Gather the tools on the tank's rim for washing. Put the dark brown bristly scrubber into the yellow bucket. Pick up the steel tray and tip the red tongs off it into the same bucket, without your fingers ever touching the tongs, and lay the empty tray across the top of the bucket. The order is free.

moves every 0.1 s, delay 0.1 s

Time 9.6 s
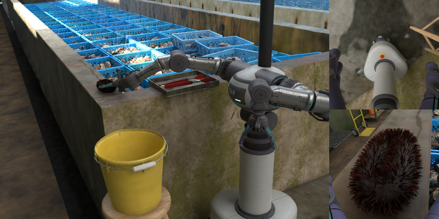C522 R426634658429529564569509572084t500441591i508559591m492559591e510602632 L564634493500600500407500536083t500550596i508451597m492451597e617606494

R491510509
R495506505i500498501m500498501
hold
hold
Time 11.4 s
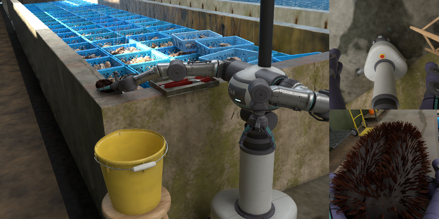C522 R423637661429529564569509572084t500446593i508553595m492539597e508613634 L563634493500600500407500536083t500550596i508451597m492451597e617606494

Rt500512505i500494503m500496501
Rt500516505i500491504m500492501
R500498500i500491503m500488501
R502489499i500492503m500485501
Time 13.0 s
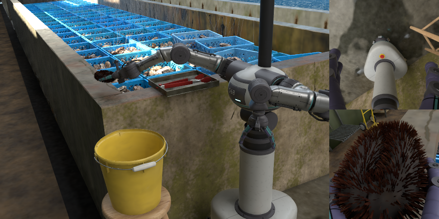C522 R426623655423534554559507580076t500454596i508546598m492536597e512594634 L563634493500600500407500536083t500550596i508451597m492451597e617606494

R513499464498482498500e514476495
R515502459499482498500e514480491
R516504457499482499500e512484492
R517506455498482499500e509488496
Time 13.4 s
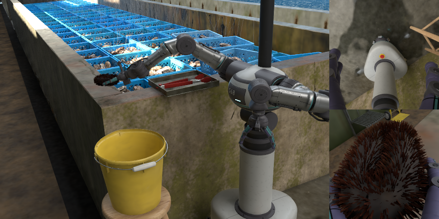C522 R431623638412537531536507593076t500454596i508546598m492536597e518584631 L563635493500600500407500536083t500550596i508451597m492451597e617606494

R517508454498483498500e507491500
R518509454499483497500
R519511455499483496500
R521513456499483494500
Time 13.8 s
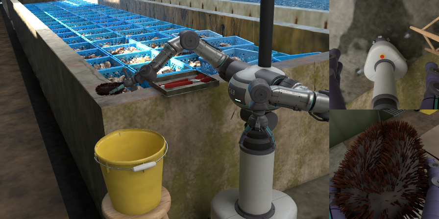C522 R439627617409541506510509599076t500454596i508546598m492536597e521579630 L563634493500600500407500536083t500550596i508451597m492451597e617606494

R522514458500484492500
R522514461502485490500
R521515464502486488500
R521517467503488487500
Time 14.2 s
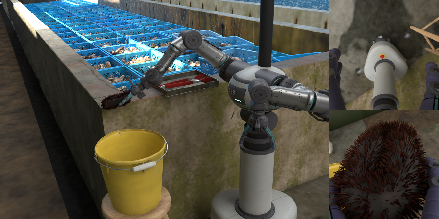C522 R448634598416553485488508599076t500454596i508546598m492536597e523578626 L564634493500600500407500536083t500550596i508451597m492451597e617606494

R521518469503489487500
R520520471504490486500
R518524472504490486500
R515531472504490486500
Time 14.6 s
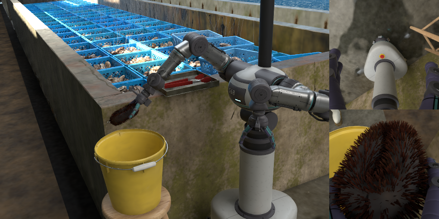C522 R456643584433570475473508596076t500454596i508546598m492536597e527580611 L564634493500600500407500536083t500550596i508451597m492451597e617606494

R511538473503491487500
R506543475502491489500
R502546478502492491500
R498547482502494493500
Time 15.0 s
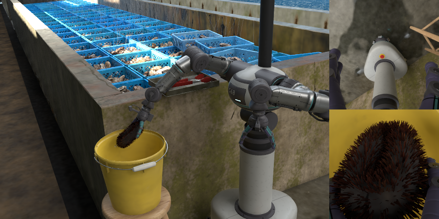C522 R460661572451582470462511592076t500454596i508546598m492536597e526593600 L564634493500600500407500536083t500550596i508451597m492451597e617606494

R494545486501495495500
R493538490500496497500
R494529493t500507502i500495501m500489501
R497515496499499499500t500502501i500498501m500496501
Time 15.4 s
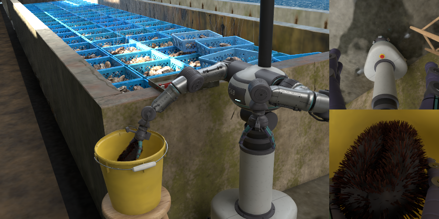C522 R458679566459585468456512589076t500454596i508546598m492536597e521613598 L563634493500600500407500536083t500550596i508451597m492451597e617606494

R499504499t500499500i500501500m500501500
hold
Ri500501499
Rt500499500i500501499m500501500
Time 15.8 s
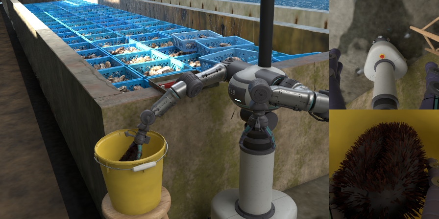C522 R457682566460585467456513589080t500452596i508547598m492538597e520619599 L564634493500600500407500536083t500550596i508451597m492451597e617606494

Rt500497500i500503498m500503500
Rt500494499i500508496m500509500
Rt500493497i500512494m500516497
Rt500494496i500511493m500515495
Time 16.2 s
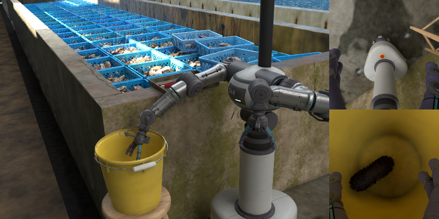C522 R457681566460585467456513589084t500447595i508552595m492544597e520619599 L564634493500600500407500536083t500550596i508451597m492451597e617606494

Ri500506496
Ri500502498
Ri500499500
Ri500498501
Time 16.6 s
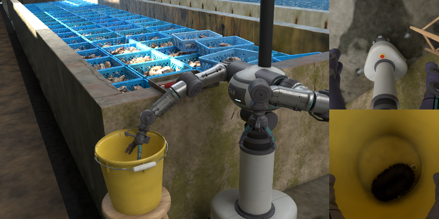C522 R457681566460585467456513589084t500443592i508560590m492556593e520619599 L564634493500600500407500536083t500550596i508451597m492451597e617606494

Ri500498502
Ri500498502
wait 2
R500499500 L500499500
R500496500e499496501 L500496500e500496500
R500491500e499491501 L500491500e500491500
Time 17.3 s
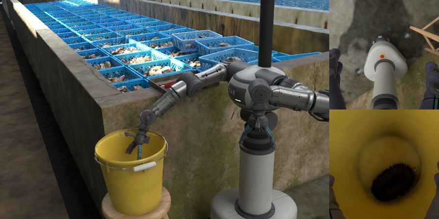C522 R457681566460585467456513589084t500443591i508557593m492556592e520619599 L563634493500600500407500536083t500550596i508451597m492451597e617606494

R500486500e499486501 L501486500e500486500
R500481500e500481500 L501481500e500481500
R500475500e500476499 L500476501e499477500
R500473500e501473499 L500473501e499476500
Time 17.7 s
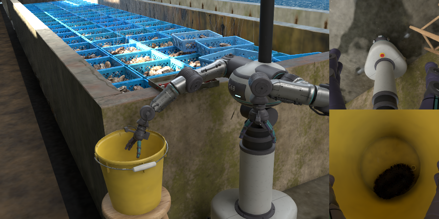C522 R457675566460585467456513589084t500443591i508557593m492556592e520613600 L564628493500600500407500536083t500550596i508451597m492451597e617600494

R500475501e500474500 L500474500e499477500
R500478501e500477500 L500477500e500478500
R500479500e500479500 L500479500e500479500
R501479500e500479500 L500480500e500480500
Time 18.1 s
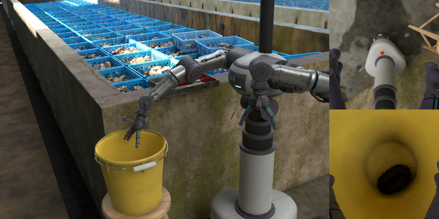C522 R457664566460585467456513589084t500443591i508557593m492556592e520602599 L564617493500600500407500536083t500550596i508451597m492451597e617590494

R500479500e500479500 L500479500e500480500
R500479500e500480500 L500479500e500479500
R500480500e500480500 L500480500e500479500
R500481500e500480500 L501480500e500480500
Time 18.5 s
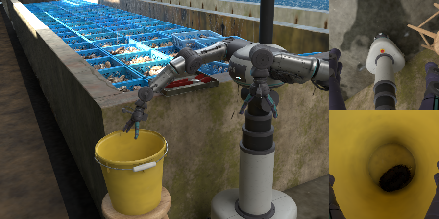C522 R457655566460585467456513589084t500443591i508557593m492556592e520593599 L563608493500600500407500536083t500550596i508451597m492451597e617581494

R500480501e500480500 L501479500e500480500
R500479501e500479499 L500479500e500479500
R500479500e500479500 L500480500e500479500
R501480500e500480500 L500480501e500480500
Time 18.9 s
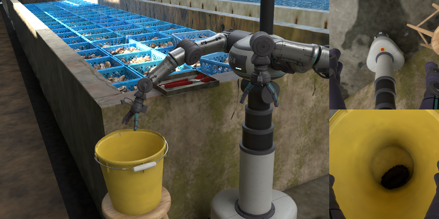C522 R457646566460585467456513589084t500443591i508557593m492556592e520584599 L564599493500600500407500536083t500550596i508451597m492451597e617572494

R500482500e500482500 L500482501e500481500
R500486500e499487501 L500487500e501483500
R500493500e500492502 L500493500
hold
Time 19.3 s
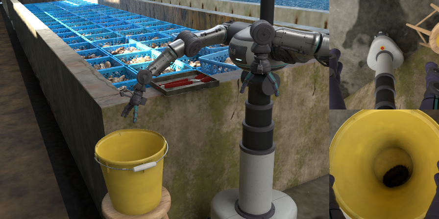C522 R457638566460585467456513589084t500443591i508557593m492556592e520576600 L563591493500600500407500536083t500550596i508451597m492451597e617563494

hold
hold
hold
R501499501499504503500t500501501i500497502m500499501
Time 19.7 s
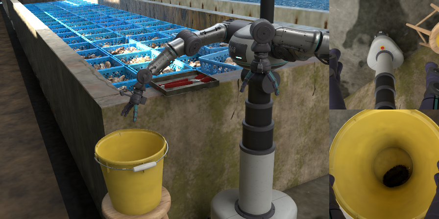C522 R457638566460585467456513589084t500443591i508557593m492556592e519576600 L563591493500600500407500536083t500550596i508451597m492451597e617563494

R501499502498508505500t500505503i500493504m500495503
R502499504497512506500t500508504i500490503m500492504
R504501507496515507500t500510504i500489503m500490504
R506503512497517507500t500510502i500489501m500489502
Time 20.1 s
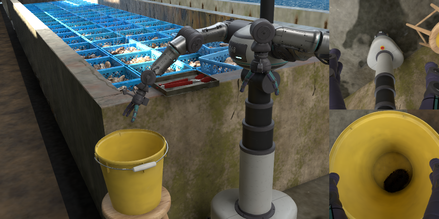C522 R458638567449581471468513594084t500448595i508549596m492551595e521572598 L563591493500600500407500536083t500550596i508451597m492451597e617563494

R507504515497517507500i500490500m500490501
R508505517498517506500t500505500i500489500m500490500
R508506519498518505500t500506500i500496500m500494500
R509507521498519504500t500508500i500496500m500496500e496496505
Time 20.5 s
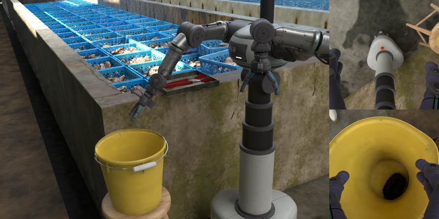C522 R461640574435574483492515599069t500457596i508536597m492538597e522567597 L563591493500600500407500536083t500550596i508451597m492451597e617563494

R510507524499519503500t500507500i500499500m500499500e492497509
R510508527500518502500t500501501i500495500m500496500e491498511
R511509527499518501500t500497500i500499500m500499500e493500509
R511509526499519501500t500500499m500497500e497503503
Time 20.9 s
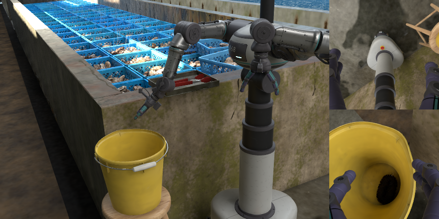C522 R465644585430571502519516597060t500463597i508533597m492535597e519566601 L563591493500600500407500536083t500550596i508451597m492451597e617562494

R511507524499518502500t500501500i500499500m500499500e499502501
R510505522499518504500t500506500i500496500m500495500
R510503520499518505500t500502500i500501500m500499500
R510502517499517506500t500503500i500499500m500499500
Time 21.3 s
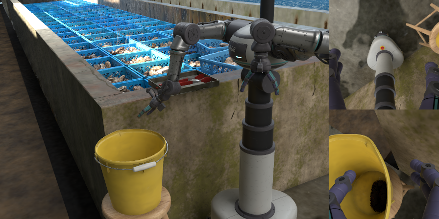C522 R470647595430568520544520587055t500465596i508531597m492532597e519567601 L563591493500600500407500536083t500550596i508451597m492451597e617563494

R509501515498517506500t500500499i500502500m500501500
R508499513498517507500m500501500
R508498511498517508500
R509498510498517509500e498506502
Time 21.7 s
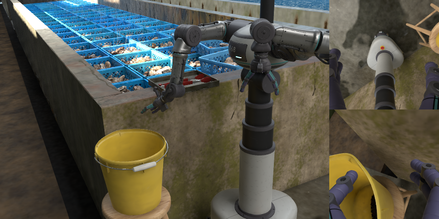C522 R475647601431562537563527573056t500466596i508532597m492533597e520568600 L563591493500600500407500536083t500550596i508451597m492451597e617563494

R508497509498516509500t500500501e495507505
R507496508498516510500e498506502
R507495507499515510500
R508495506499515510500
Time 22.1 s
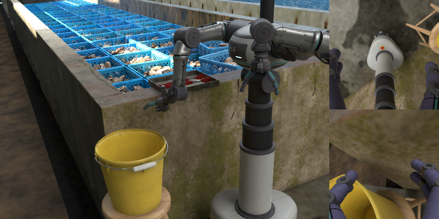C522 R478645605433553553574539555056t500466596i508533597m492533597e519571601 L563591493500600500407500536083t500550596i508451597m492451597e617562494

R507495505498515511500
R506495505498515511500
R506494504499515511500
R506493503499514511500
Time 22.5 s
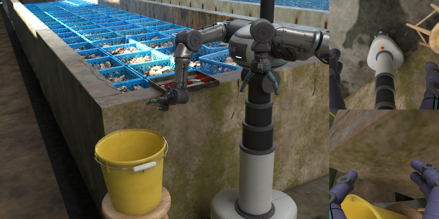C522 R481643608439543567577552536056t500466596i508533597m492533597e520573599 L563591493500600500407500536083t500550596i508451597m492451597e617563494

R506494504499514512500
R506494503499514512500
R506493502499514512500
R506493502499514512500
